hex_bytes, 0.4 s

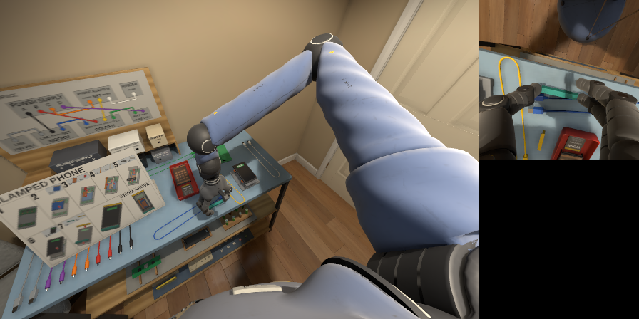R -101 643 358, 0 100 1, -77 0 -64, 63, tips 0 -43 176, 15 39 178, -15 46 178. Base. Head -15 45. Camera 695, 0 71 70, 100 0 0

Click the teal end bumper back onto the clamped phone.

84453F62D800800800AF1800800800800800800800800800800800800800800
